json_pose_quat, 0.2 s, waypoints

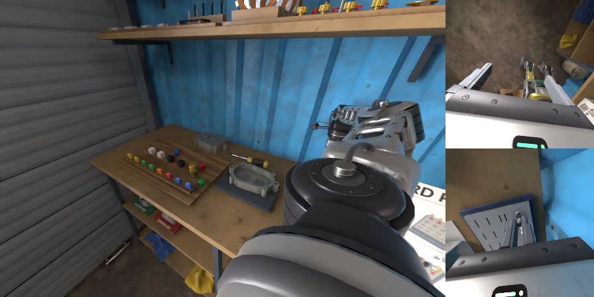R 13 -784 92, 0 0 -100, -2 -100 0, 11. L 340 301 354, 0 0 -100, 0 -100 0, 110. Base. Head -58 32. Camera 87 -76 507, 45 -72 -53, -85 -53 0
{"right": {"position": [0.013, -0.784, 0.092], "rotation": [0.001, -1.000, 0.011, 0.001], "gripper": 0.011}, "left": {"position": [0.340, 0.301, 0.354], "rotation": [0.000, 1.000, 0.000, 0.000], "gripper": 0.110}, "base": [0.000, 0.000, 0.000], "head": [-1.013, 0.559]}

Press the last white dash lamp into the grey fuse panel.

{"right": {"position": [0.013, -0.784, 0.090], "gripper": 0.000}, "head": [-1.011, 0.559]}
